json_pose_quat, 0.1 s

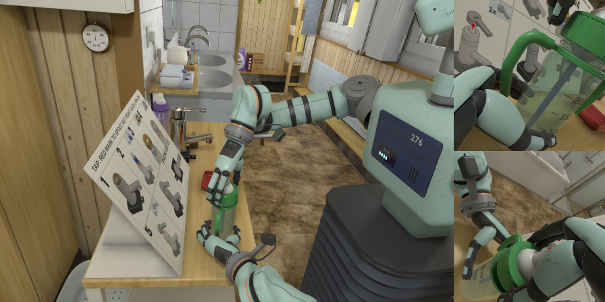R 500 -7 141, 0 -2 -100, 67 74 -2, 68, tips 13 -1 105, 17 79 105, 4 80 105. L 503 -2 39, -28 -93 -24, -96 29 0, 51, tips 13 -9 104, 18 -73 105, 4 -73 105. Base. Camera 609 488 521, -18 -86 -48, -98 16 7
{"right": {"position": [0.500, -0.007, 0.141], "rotation": [0.001, 0.359, 0.933, -0.010], "gripper": 0.068, "thumb": [0.013, -0.001, 0.105], "index": [0.017, 0.079, 0.105], "middle": [0.004, 0.080, 0.105]}, "left": {"position": [0.503, -0.002, 0.039], "rotation": [0.494, 0.469, -0.632, 0.369], "gripper": 0.051, "thumb": [0.013, -0.009, 0.104], "index": [0.018, -0.073, 0.105], "middle": [0.004, -0.073, 0.105]}, "base": [0.000, 0.000, 0.000]}

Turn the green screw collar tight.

{"right": {"position": [0.501, -0.007, 0.142], "rotation": [0.000, 0.124, 0.992, -0.003], "gripper": 0.063, "thumb": [0.013, 0.002, 0.105], "index": [0.018, 0.076, 0.105], "middle": [0.004, 0.076, 0.105]}, "left": {"position": [0.503, -0.002, 0.038], "gripper": 0.037, "thumb": [0.015, -0.036, 0.099], "index": [0.017, -0.055, 0.103], "middle": [0.004, -0.063, 0.104]}}
